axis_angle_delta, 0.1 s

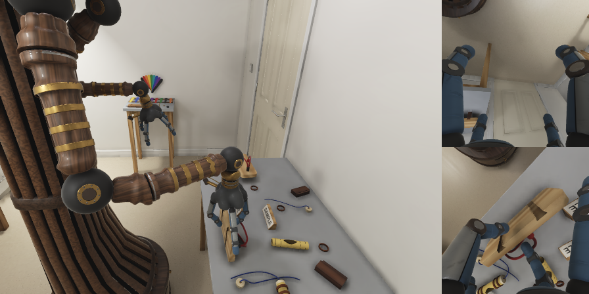R 550 -247 95, 3 1 -100, 100 0 3, 41, tips 0 -30 179, 144 0 160, 0 31 179, -146 0 157. L 240 424 190, 23 26 -94, -87 48 -8, 195, tips 0 110 179, 110 0 179, 0 -110 179, -110 0 179. Base. Camera 380 -902 757, 16 88 -45, 99 -15 6

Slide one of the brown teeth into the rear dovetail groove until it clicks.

right position: 0.1 0.0 3.4; rotation: -0.07 -1.00 0.00 3.0; gripper: 4.1; thumb: 0.0 0.0 0.0; index: 0.3 0.0 -0.3; middle: 0.0 0.0 0.0; ring: 0.0 0.0 0.0
left position: 0.0 0.0 0.0; middle: 0.0 0.0 0.0
base: 0.0 0.0 0.0
